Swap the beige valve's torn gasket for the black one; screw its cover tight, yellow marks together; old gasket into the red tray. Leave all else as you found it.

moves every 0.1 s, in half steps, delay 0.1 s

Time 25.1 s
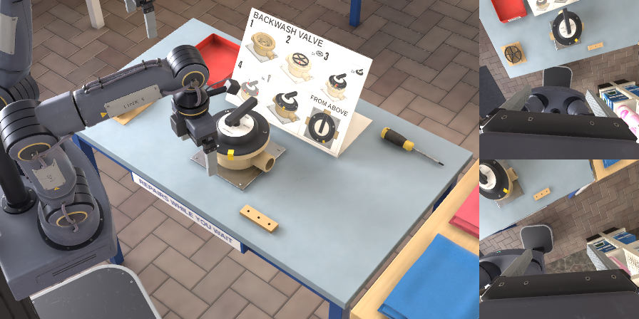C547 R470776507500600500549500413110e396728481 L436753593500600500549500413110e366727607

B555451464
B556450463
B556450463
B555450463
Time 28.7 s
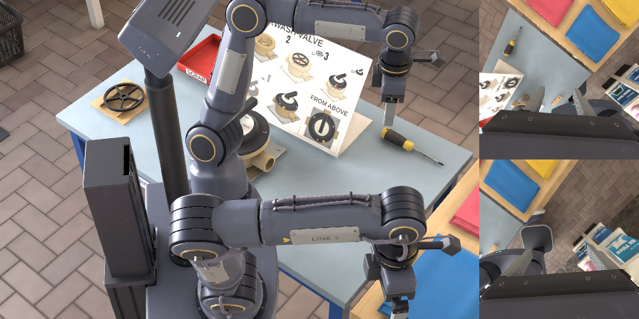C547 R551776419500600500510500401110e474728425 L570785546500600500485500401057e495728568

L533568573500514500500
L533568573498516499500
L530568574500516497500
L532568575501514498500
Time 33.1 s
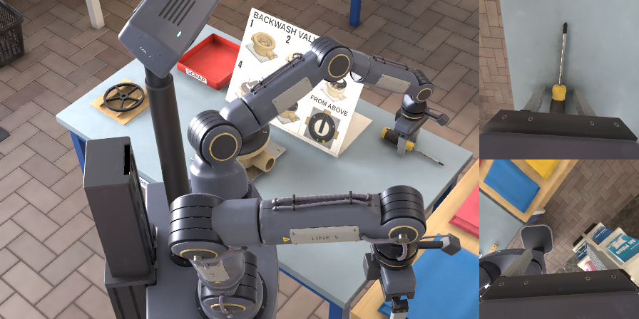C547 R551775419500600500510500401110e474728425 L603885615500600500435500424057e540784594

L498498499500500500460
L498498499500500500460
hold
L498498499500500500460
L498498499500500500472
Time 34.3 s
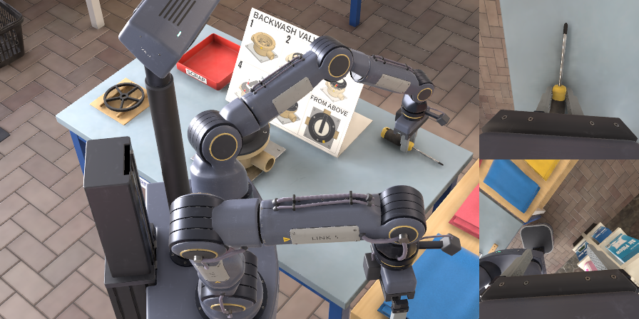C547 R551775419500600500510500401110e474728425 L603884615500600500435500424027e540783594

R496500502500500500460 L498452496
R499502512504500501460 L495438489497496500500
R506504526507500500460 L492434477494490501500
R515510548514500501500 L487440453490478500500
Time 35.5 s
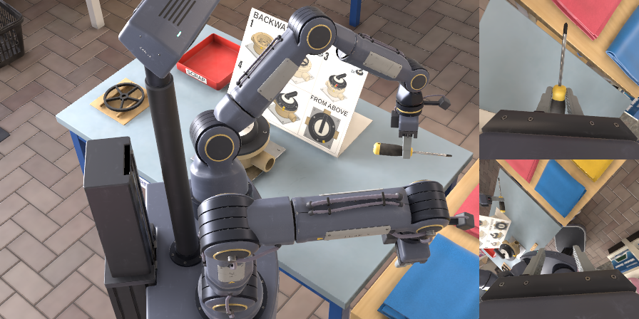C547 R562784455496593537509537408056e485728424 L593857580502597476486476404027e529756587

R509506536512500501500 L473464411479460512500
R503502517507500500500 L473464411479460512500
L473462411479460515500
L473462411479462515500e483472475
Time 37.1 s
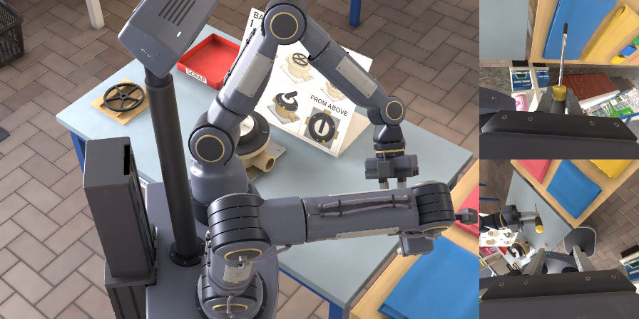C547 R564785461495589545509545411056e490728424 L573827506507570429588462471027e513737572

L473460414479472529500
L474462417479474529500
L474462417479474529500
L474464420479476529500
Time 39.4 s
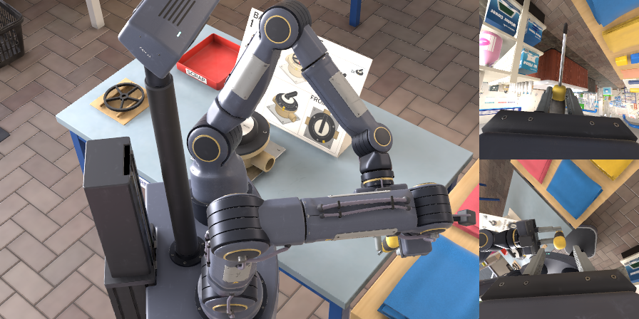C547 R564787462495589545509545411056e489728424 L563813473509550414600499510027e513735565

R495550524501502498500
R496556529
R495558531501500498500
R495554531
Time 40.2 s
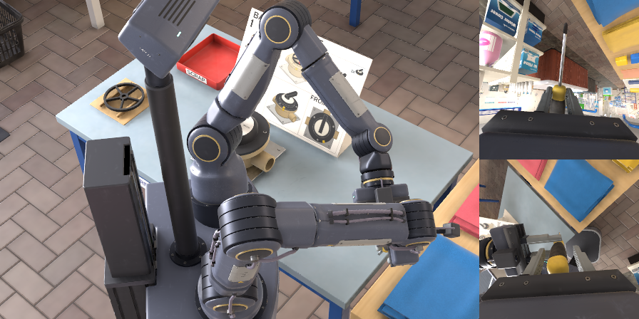C547 R563808472497589546509546412056e494728425 L563813473509550414600499510027e513735565

hold
R498500503
R499498502500500500460
R497498500500500500460
R497498500500500500460
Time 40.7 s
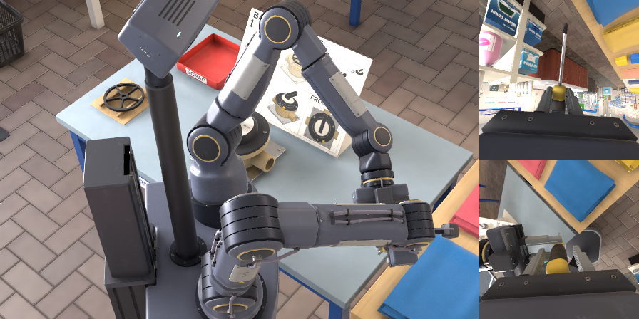C547 R563809473497589546509546412056e494729425 L563813473509550414600499510027e513735565

R497498500500500500460
R499498502498500499462
hold
hold
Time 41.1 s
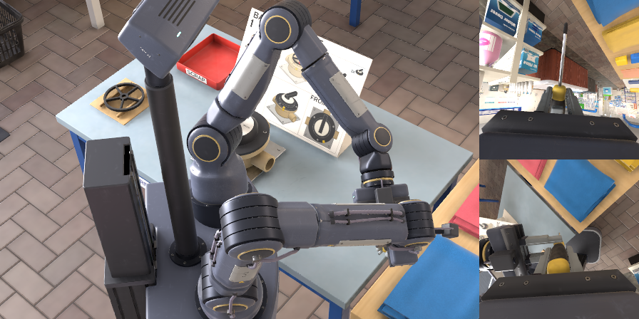C547 R563809473497589546509546412029e494729425 L564813473509550414600499510027e513735565

R497500500500500500500
hold
hold
hold
hold
L497498500500500500530
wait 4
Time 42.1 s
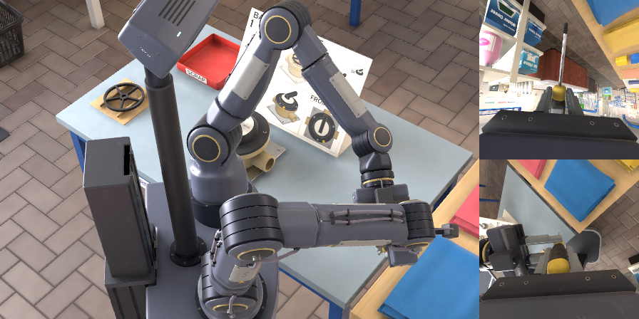C547 R563809472497589546509546412029e494729425 L563813473509550414600499510035e513735565

hold
hold
hold
L497496508
L497490518
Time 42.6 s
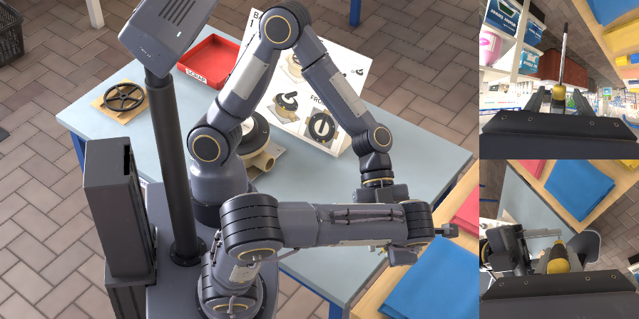C547 R563809473497589546509546412029e495729425 L563813473509550414600499510057e513735565

L493478537
L490466557
L491458570
L492456576
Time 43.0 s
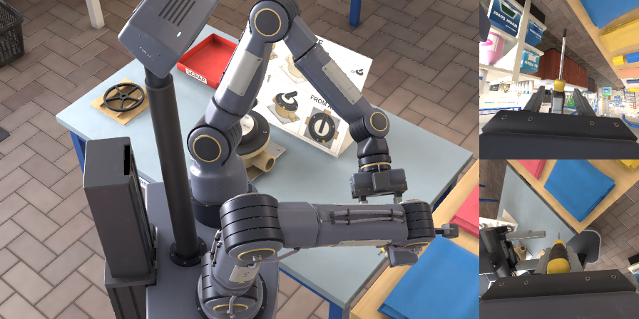C547 R563809473497589546509546412029e494729425 L562808482509550414599499510057e507733568

L492462566
L493474544
L495484524
L497492510
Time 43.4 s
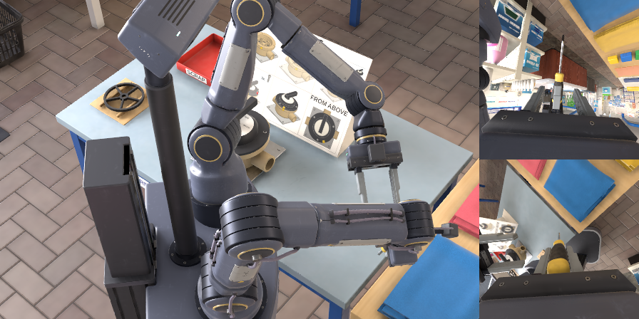C547 R563809473497589546509546412029e495729425 L561801494509550414599499510057e497730574

hold
hold
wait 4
B499501503
B498504510
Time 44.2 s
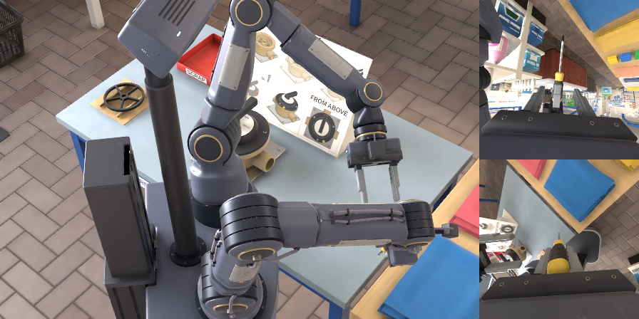C547 R563809473497589546509546412029e495729425 L561801494509550414600499510057e496730575

B495509522
B492514534
B489518545
B487522554
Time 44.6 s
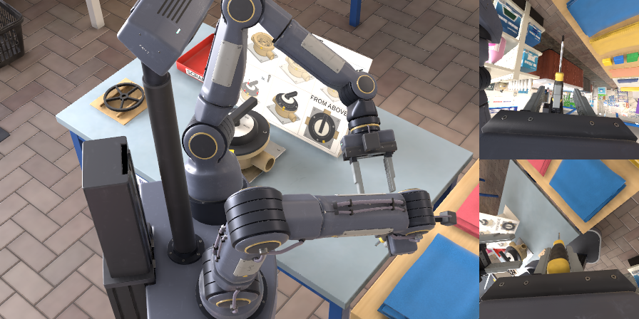C547 R563809479495589546513546412029e497729430 L560801501513551415599499514057e489730580

B484525563
B483527569
B481529576
B480530578
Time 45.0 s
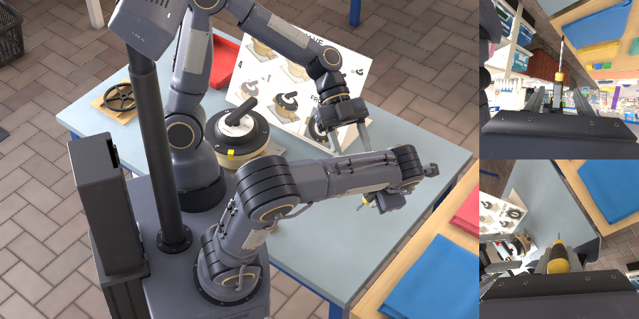C547 R556809510486589544530546416029e501729447 L549801531529550419594499533057e467730593

B480531579
B480532581
B480531579
B481529574
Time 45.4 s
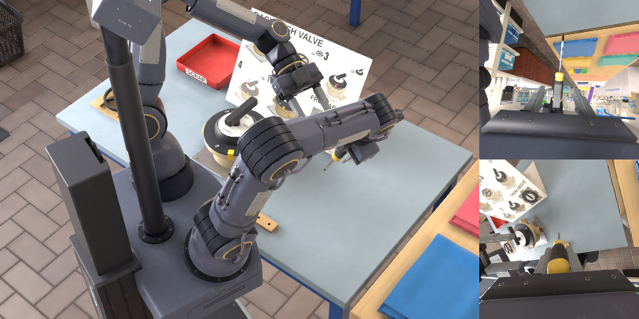C547 R541809544476589539548546425029e502729470 L530801562547550428584499554057e436730604

B483527569
B486523559
B488520551
B490517541
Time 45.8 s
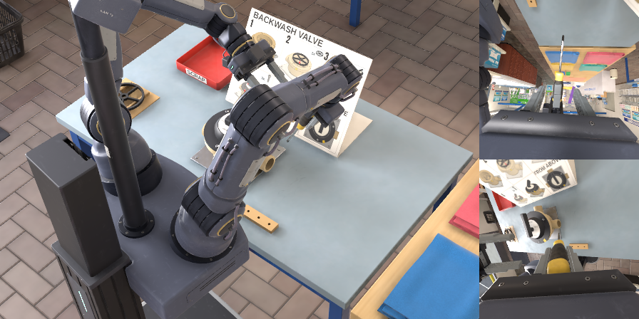C547 R522809569469589533562546437029e499729489 L507801585561550438571499570057e407730607

B493512530
B496507518
hold
hold
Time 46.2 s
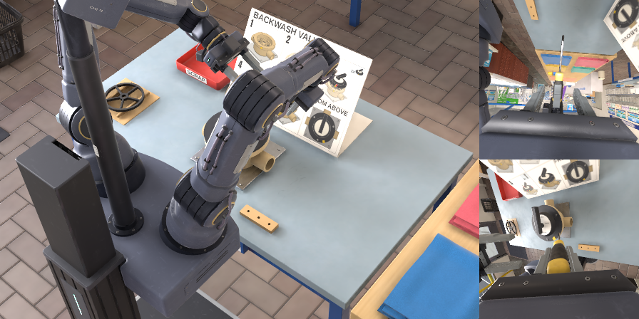C547 R512809580466589530568546443029e497729498 L495801595566550445564499576057e393730607

hold
hold
hold
hold
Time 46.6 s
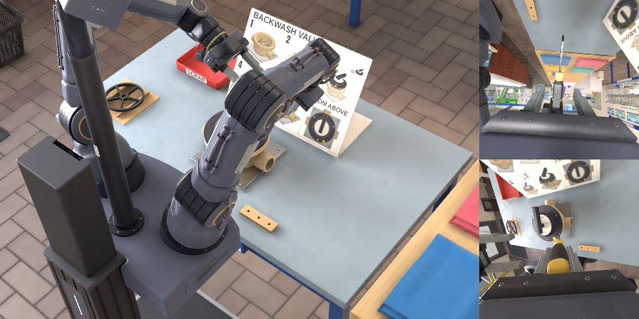C547 R512809580466589530568546443029e496729498 L496801594566550445564499577057e393730607

L486500505506504499500
L471502516513508499490
R497498500500502500500 L447506528524512500500
R496500502497506500500 L426510540536520499500
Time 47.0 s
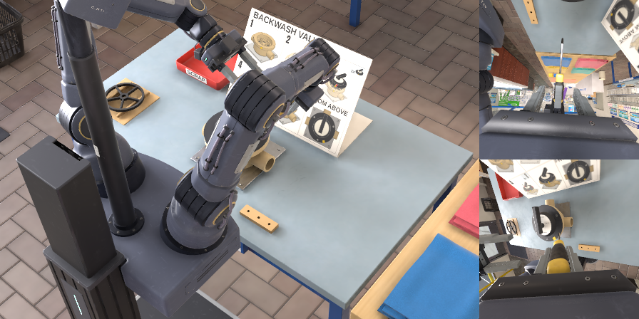C547 R512809580466589530568546443029e496729498 L493801596565553445566496575057e392729606

R492500511490518500500 L411512551543526499500
R489502522482532501500 L404512557544528500500
R484504535473552503500 L400514559545532503500
R481506543468568504500 L399514558544534505500
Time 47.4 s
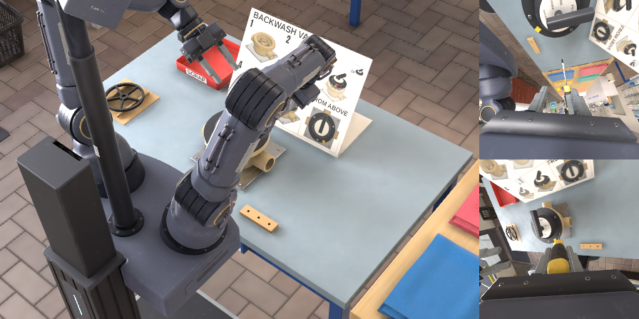C547 R511809583469591528560542431029e497729500 L476803606557567452577476559047e381728601

R478508548466576503500 L400512559544536505500
R478508551467580501500 L399512560543538506500
R478510551470580498500 L400512559539538508500
R478512551471582496500 L400512559539540508500
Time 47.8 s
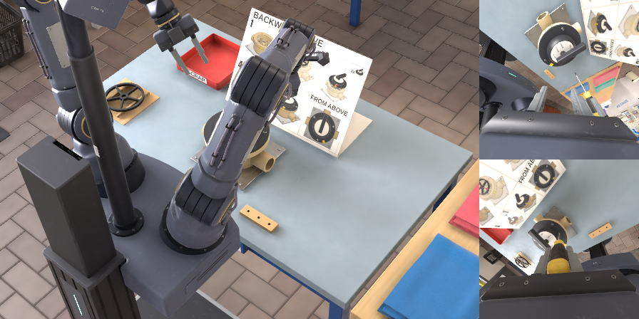C547 R507811593480596518514521403029e499729510 L455806618544582463590465527047e372727596

R478512551475584494500 L400510559537540510500
R478514551477584491500 L399510558535542513500
R481518543481576489500 L399510558532544514500
R483520537485566489500 L400508559531544515500
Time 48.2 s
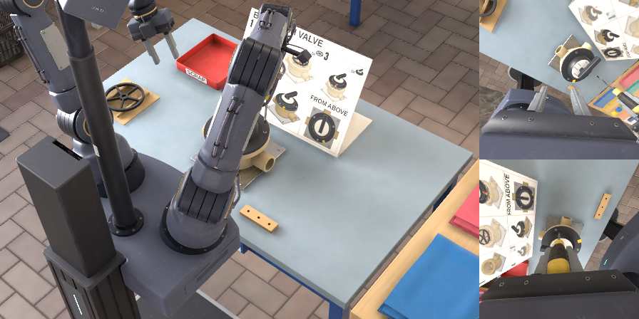C547 R503814603491599508463504407029e496730527 L436809629531592474594467496047e367728591

R488520523490548493500 L400508559530544517500
R492518511495528496500 L402508557528546520500
R496512502500514497500 L408508555523544519500
R498506499 L418506549520538517500
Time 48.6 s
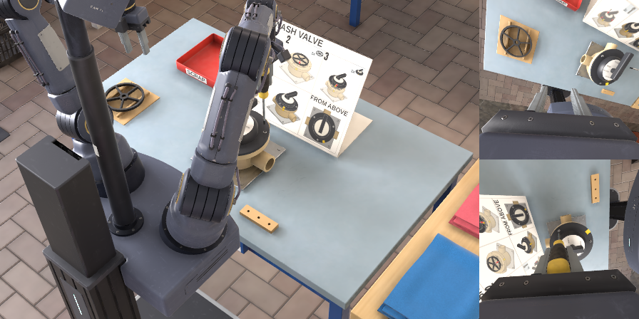C547 R500819610499600500427499432029e492732537 L413811643512599489588485456047e364728588

R500502497500500500500 L436504537515528513500
L459500522510518510500
L483498510506510505500
hold
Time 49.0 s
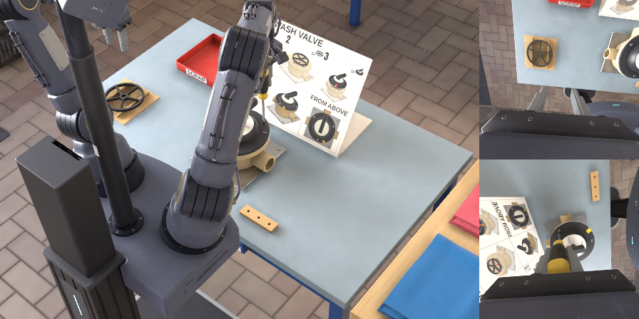C547 R499820610500600500426500433029e492732538 L399812652501600498578498437047e364728587

hold
hold
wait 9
R502498497 L501500496
hold
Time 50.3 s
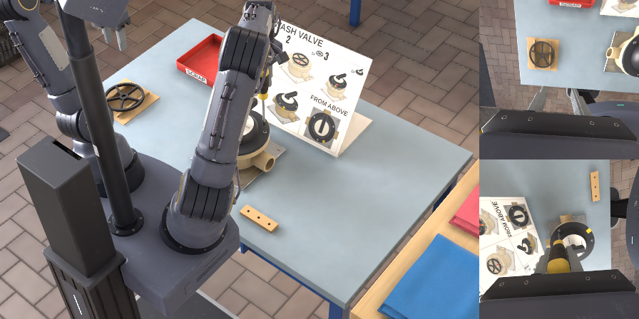C547 R499820610500600500426500433029e492732538 L399812652500600500577500436047e363728587

L501498496
hold
hold
R500510497
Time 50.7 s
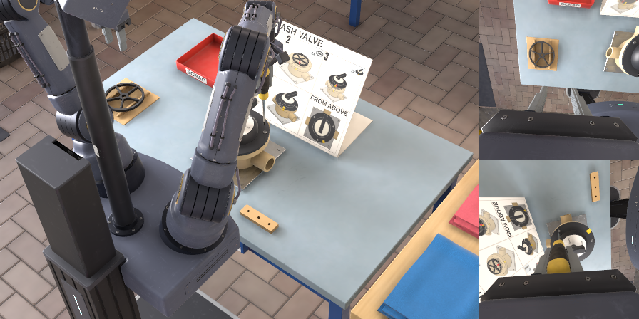C547 R500820610500600500426500433029e492732538 L399812652500600500577500436047e363728587

R500520497
R501524496
R501520496
R501512496
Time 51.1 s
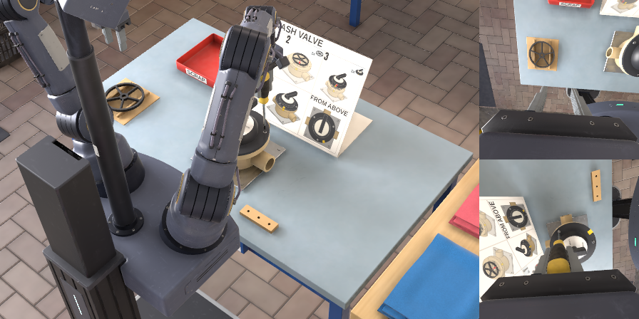C547 R500824610500600500426500433029e492732539 L399812652500600500577500436047e363728587

hold
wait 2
R498500499
R498502499
R498508499
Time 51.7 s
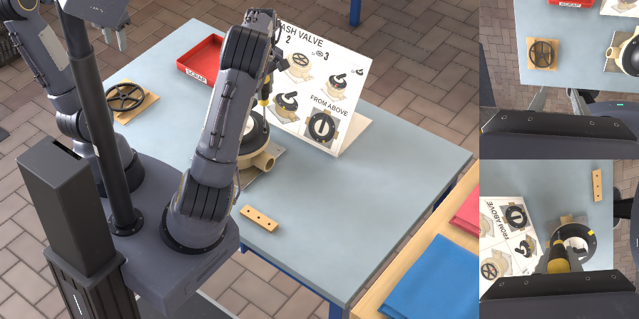C547 R500825610500600500426500433029e492733540 L399812652500600500577500436047e363728587

R500510497500492500500
R500506497500450500500
R498502496500406500500
R499502494500384500500
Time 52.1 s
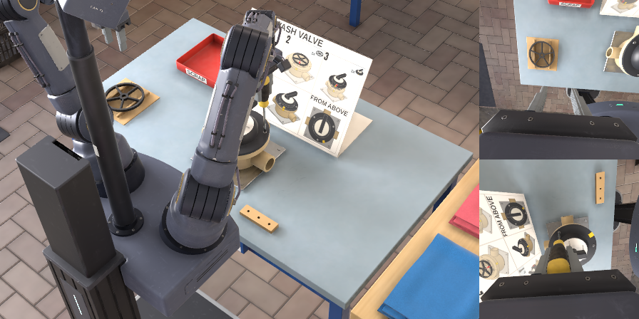C547 R500827610500600500436500423029e493733540 L399812652500600500577500436047e363728587

R499502494500378500500
R501502496499378502500
R502502494499374502500
R502502494500378500500
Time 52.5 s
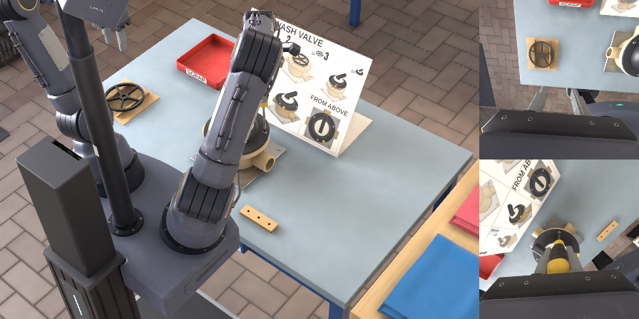C547 R499827610500600500518500402029e499735539 L399812652500600500577500436047e363728587

R502502494500378500500e535514493
R504502495500376500500
R504502495500378500500
R502502497500378500500
